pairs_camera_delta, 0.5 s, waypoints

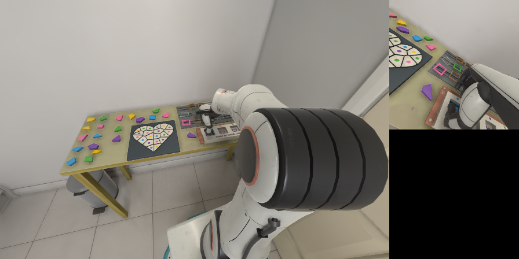R 56 -9 813, -4 72 69, -19 -68 70, 29, tips 24 32 155, 24 101 157, 9 62 102, -14 58 91, -30 56 82. Base. Camera 603, 0 -72 -69

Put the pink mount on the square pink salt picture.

position x=-94 y=-45 z=+51 rotation rx=-0.7 ry=-0.3 rz=+8.7 thumb thumb_x=+0 thumb_y=+1 thumb_z=+0 index index_x=+0 index_y=+0 index_z=-1 middle middle_x=+0 middle_y=+0 middle_z=+2 ring ring_x=+0 ring_y=-1 ring_z=+3 little little_x=+0 little_y=+0 little_z=+2
